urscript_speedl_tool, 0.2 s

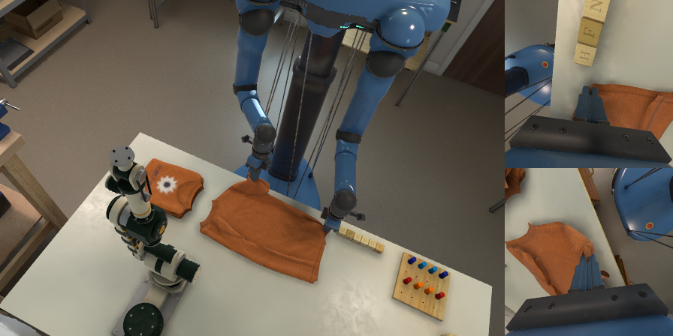R 124 1234 749, -8 97 -21, 63 21 75, 3. L 409 1281 565, 0 100 0, -35 0 -94, 3. Base. Camera 2103, 8 84 54, 100 -9 0

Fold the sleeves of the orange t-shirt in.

speedl(in_tool([-0.038, -0.113, -0.039, 0.18, -0.04, -0.47]), a=5) # right
rq_move(250) # right
speedl(in_tool([-0.002, 0.028, -0.017, 0.00, 0.00, 0.00]), a=5) # left
rq_move(252) # left
set_base([0.000, 0.000, 0.00])
